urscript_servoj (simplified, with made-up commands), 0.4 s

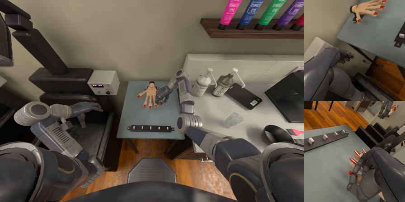R joints -9 49 16 44 32 -111 -102, 510 -60 64, -13 13 -98, -34 92 17, 0, tips 20 36 106, 19 56 109, 7 45 63, -10 43 56, -22 41 51. L joints 54 16 -10 118 43 -115 -50, 358 329 152, 0 0 -100, -86 52 0, 96, tips 15 12 123, 21 -106 124, 4 -106 125, -12 -107 122, -28 -104 102. Torso joints 672. Base. Head 0 54. Camera 106 1 663, 58 0 -81, 0 -100 0
right: servoj([-0.1593, 0.8499, 0.2834, 0.7736, 0.5516, -1.9359, -1.7826])
right: rq_move(255)
right: set_thumb([0.020, 0.036, 0.106])
right: set_index([0.019, 0.056, 0.109])
right: set_middle([0.007, 0.045, 0.063])
right: set_ring([-0.010, 0.043, 0.056])
right: set_little([-0.022, 0.041, 0.051])
left: servoj([0.9465, 0.2840, -0.1734, 2.0542, 0.7569, -2.0107, -0.8708])
left: rq_move(0)
left: set_thumb([0.015, 0.012, 0.123])
left: set_index([0.021, -0.106, 0.124])
left: set_middle([0.004, -0.106, 0.125])
left: set_ring([-0.012, -0.107, 0.122])
left: set_little([-0.028, -0.104, 0.102])
set_torso([0.672])
set_base([0.000, 0.000, 0.0000])
set_head([0.0003, 0.9484])

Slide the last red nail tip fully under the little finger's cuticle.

right: servoj([-0.1584, 0.8514, 0.2831, 0.7683, 0.5511, -1.9332, -1.7845])
right: set_thumb([0.020, 0.035, 0.106])
right: set_index([0.018, 0.056, 0.109])
right: set_little([-0.021, 0.041, 0.052])
set_base([0.000, 0.000, -0.0001])
set_head([0.0000, 0.9474])
